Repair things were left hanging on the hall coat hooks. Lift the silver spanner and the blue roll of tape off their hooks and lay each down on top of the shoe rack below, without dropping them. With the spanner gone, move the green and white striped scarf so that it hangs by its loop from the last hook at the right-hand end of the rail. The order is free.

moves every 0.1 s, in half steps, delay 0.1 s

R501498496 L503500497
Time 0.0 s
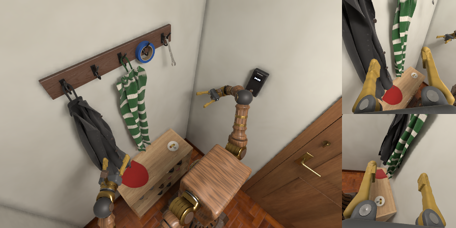C552 R550728459407510464463486592100e606678414 L434695335501513599596471503100e456741228

hold
R496502499
R486508498500502497500e483518525
R472514499498502493500e484518524
R456518499498504490500e487518523
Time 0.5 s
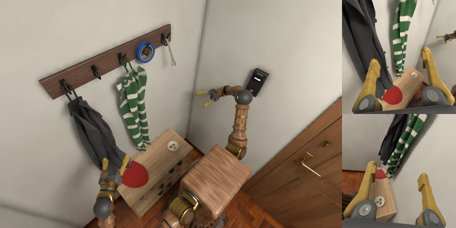C552 R548729459407511464463486592100e606678415 L434694335501513599596471503100e456741228

R443522501501506487500e484520524
R429524499500508484500e484520524
R418524500502510483500e483520525
R406520497502512483500e483518525
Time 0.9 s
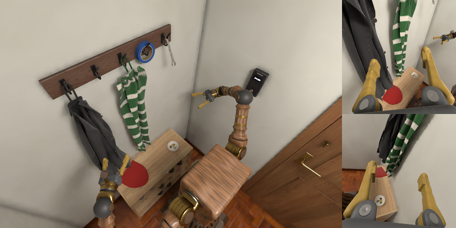C552 R538733460407518467465490593100e607678415 L434695335501513599596471503100e456741228

R398512495503516484500e483518525
R390504491506520484500e484518524
R387492489508522485500e484518524
R387476486508526488500e483518522
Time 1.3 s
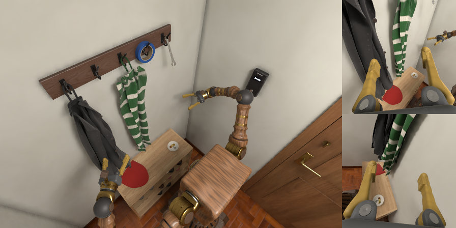C552 R517736459407528476473491596100e608679416 L434695335501513599596471503100e456741228

R388458484509528492500e481516521
R392438480511532496500e480514520
R401420477511536502500e480512520
R411400474511538509500e481512518
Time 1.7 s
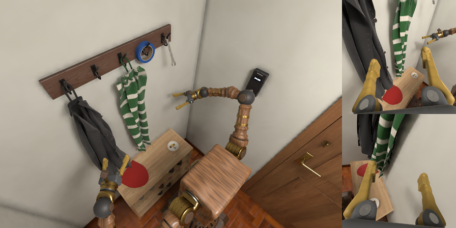C552 R500729457406533491486487598100e611680416 L434694335501513599596471503100e456741228

R425382474509540514500e480512517
R442364473510540519500e480510514
R458352469507540525500
R478344465505540531500
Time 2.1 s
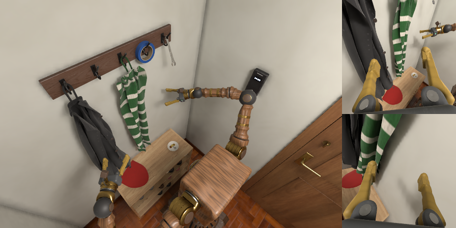C552 R487710453404526514510481598100e613680416 L434695335501513599596471503100e456741228

R496342465502540534500
R513344464501538535500
R528352466500534537500
R536362465498530536500e481504510
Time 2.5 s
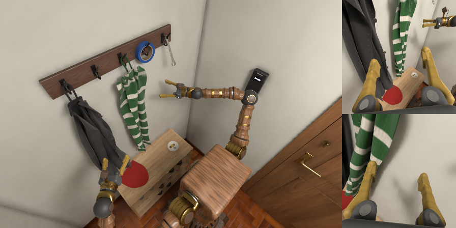C552 R486681447408506539537485592100e616680416 L434694335501513599596471503100e456741228

R542376468496526534500e481506513
R544394472496522531500e478506513
R542412476497518527500e478506513
R538430481497514521500e478506513
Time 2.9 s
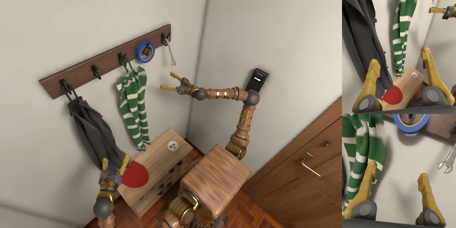C552 R492664442414492550550494586100e617680415 L434694335501513599596471503100e456741228

R530450484498510517500
R521470489
R511484494
hold
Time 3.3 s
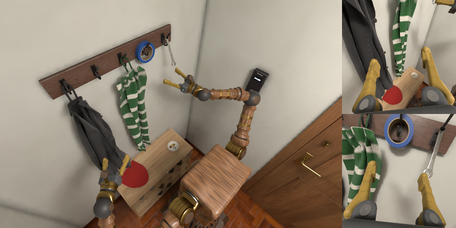C552 R496656440418485555555500583100e618681415 L434694335501513599596471503100e456741228

hold
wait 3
R504498495
R505498494
hold
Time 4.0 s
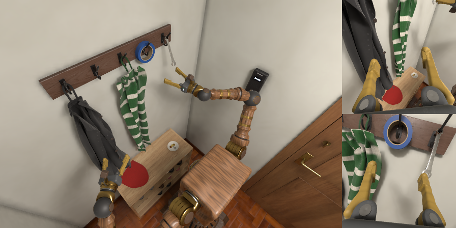C552 R497656440418485555555500583100e618681415 L434694335501513599596471503100e456741228

hold
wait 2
R503492497 L505494497
R504482495e471488512 L505482497e491464511
R504466495e471470512 L505466497e491448511
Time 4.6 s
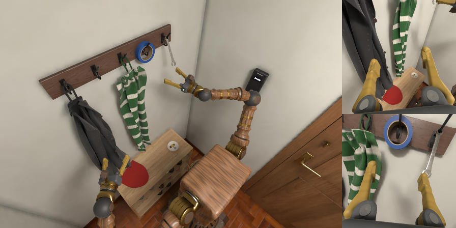C552 R497655440418485555556500583100e618680415 L434694335501513599596471503100e456741228

R504448495e471456512 L504450498e491432511
R504436498e469448508 L504436498e489422512
R504436498e469448508 L503436497e489422512
R503442497e469450510 L504440495e489424512
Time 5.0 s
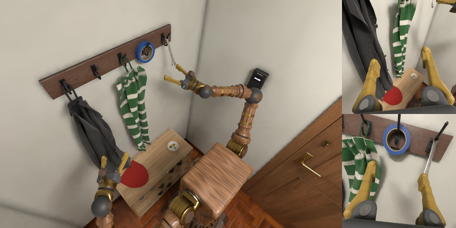C552 R497647440418485555556500583100e618672415 L434686335501513599596471503100e455732229

R503446497e470452513 L505446497e491428511
R503448497e470452513 L505448497e491430511
R504446498e471450512 L505446497e491428511
R505446497e471450512 L505446497e491428511
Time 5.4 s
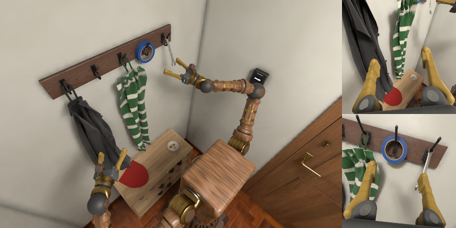C552 R497638440418485555556500583100e618663415 L434677335501513599596471503100e455723229

R504444495e471450512 L505444497e491426511
R504446495e470450513 L505446497e491428511
R503450497e468452515 L503452497e492430509
R503464497e470458516 L503462497e493440508
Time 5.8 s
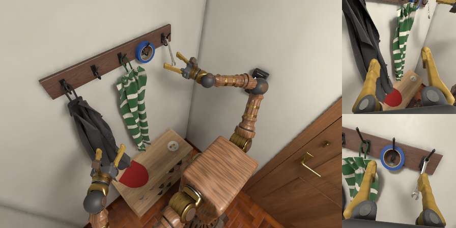C552 R497629440418485555555500583100e618654415 L434668335501513599596471503100e456714228

Re470476516
L505490497
R504496498
hold
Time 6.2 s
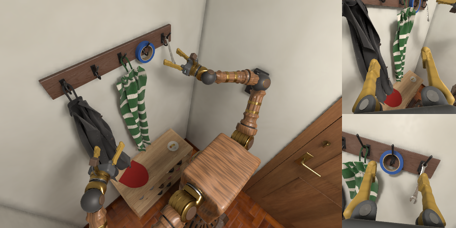C552 R497626440418485555555500583100e619651415 L434665335501513599596471503100e456712228

hold
hold
R504498498500502500460
R512508511498506499460e469512523
R522524527497512497460e471524539
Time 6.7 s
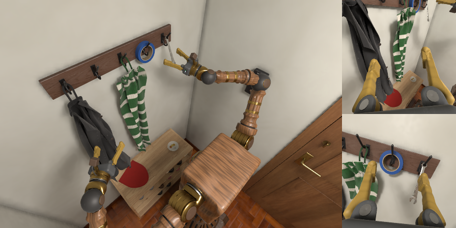C552 R497626440418485555556500583091e619651415 L434665335501513599596471503100e456711228

R534544552494520495460e474540554
R543560572492528493479e478540550
R541562587491528492500e477536541
R530556590492524491500
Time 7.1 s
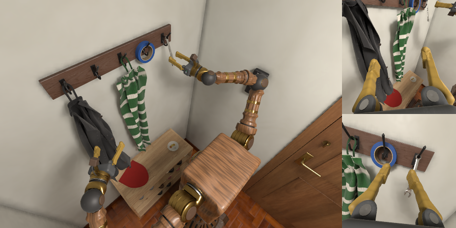C552 R503635452426490567567501574042e620657422 L434665335501513599596471503100e456711228

R513536579495516493500
R500518561
R495506536
hold
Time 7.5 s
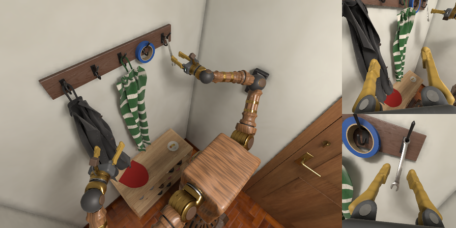C552 R504640463431494572572500569042e619659424 L434664335501513599596471503100e456711228

R502498501
hold
hold
hold
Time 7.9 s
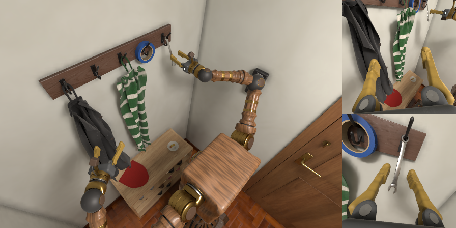C552 R503640464431494572572500569042e619660425 L434664335501513599596471503100e456711228

R493496508
R484494515
R476494524
R473494527
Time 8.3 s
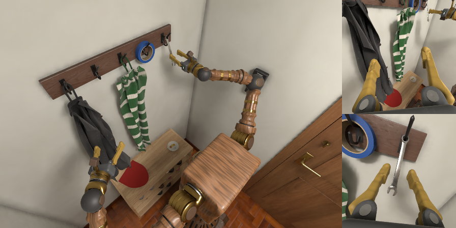C552 R500640467431494572572500569042e616659425 L434664335501513599596471503100e456711228

R475496526
R480496520
R488496511
hold
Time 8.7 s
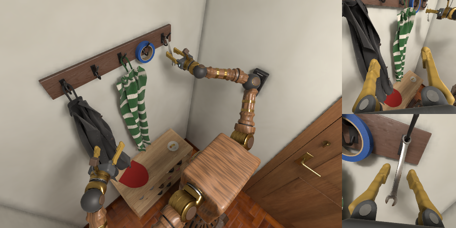C552 R496639471431494572572500569042e612659426 L434664335501513599596471503100e456711228

hold
R504498498500500500460
R505498497498500499460
R504498495498500499460
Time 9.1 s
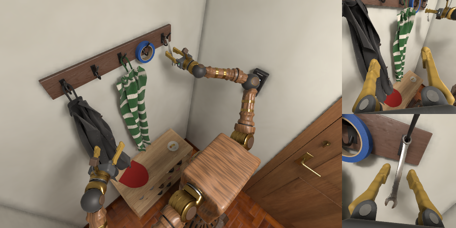C552 R496639471431494572572500569030e612659426 L434664335501513599596471503100e456711228

R504496495499500502470
hold
hold
hold
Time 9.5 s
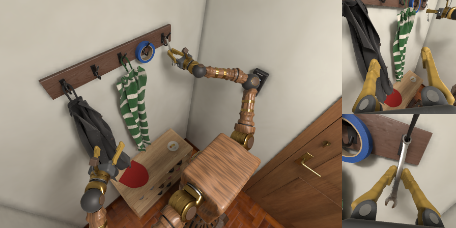C552 R496639471431494572572501569012e612659425 L434664335501513599596471503100e456711228

hold
R508494494495500496500
R512490489492500491500
R517482483485500484500
R523476477480500480500
R525468474477500477500
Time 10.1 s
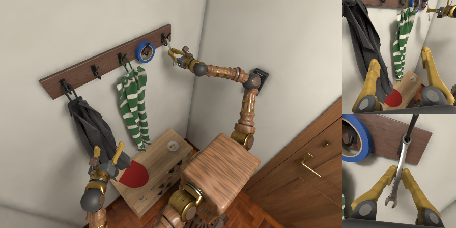C552 R498638470431502572572500569012e612655422 L434664335501513599596471503100e456711228

R528464471476500476500
R528460468476500479500
R528460468477500480500
R528458468482500484500
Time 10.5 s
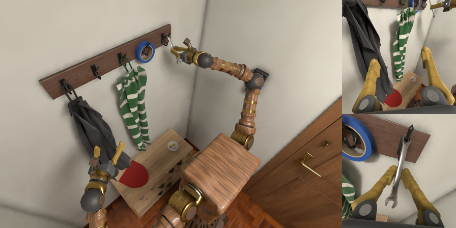C552 R502632466432521570572500569012e611650417 L434664335501513599596471503100e456711228

R528458468488498489500
R526456470492500493500
R528454471497500497500
R531458468
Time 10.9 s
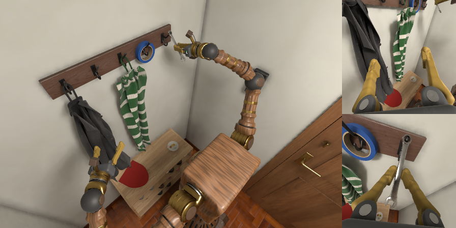C552 R506625461434531568572500570012e610647413 L434664335501513599596471503100e456711228

R532468461498500499500
R536482450497500497500
R539500441494500495500e488504508
R535506445494500495500e484510518
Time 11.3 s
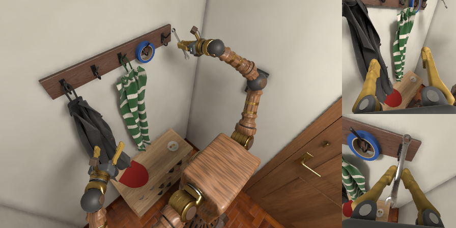C552 R511620455434532568572500570012e613646411 L434664335501513599596471503100e456711228

R526508456e479510521
R515506474497500497500
hold
hold
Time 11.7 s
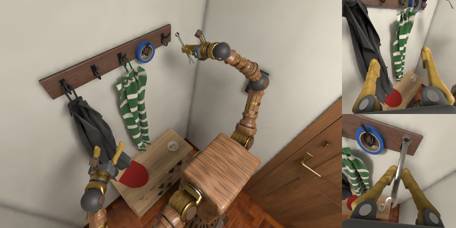C552 R515622448435535567572500570012e614647412 L434664335501513599596471503100e456711228

hold
hold
hold
E500509
E500533
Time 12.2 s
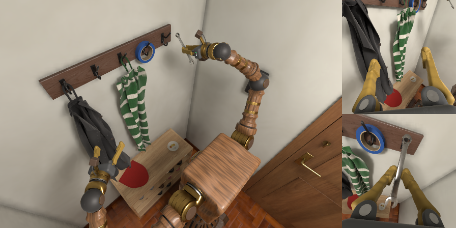C552 R515622448435536567572500570012e614647412 L434664335501513599596471503100e456711228

E500565
E500592
E500602
E500590
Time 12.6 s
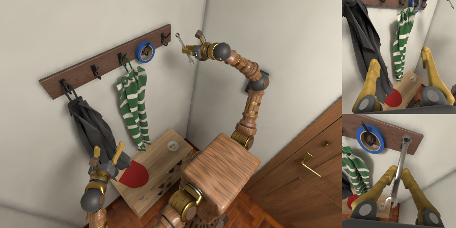C552 R515622448435536567572500570012e614647412 L434664335501513599596471503100e456711228

E500560
hold
hold
hold
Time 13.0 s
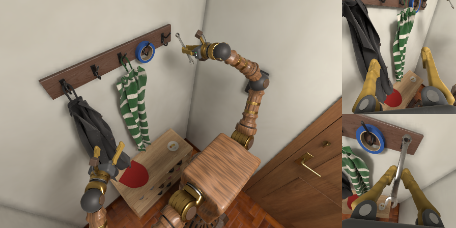C552 R515622448435536567572500570012e614647412 L434664335501513599596471503100e456711228

hold
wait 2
R501518493498498499500e469512523
R498540487498498496500e471522536
R492572482495496493500e476530543
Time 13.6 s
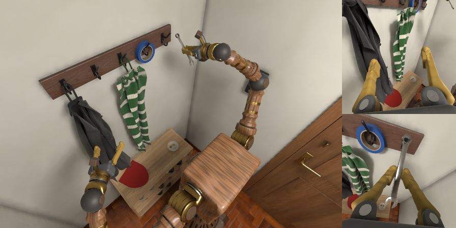C552 R515624447435536567571500570012e614648414 L434664335501513599596471503100e456711228

R489596477494494492500
R485614471491492489500
R485624468491492489500
R484628467489492488500
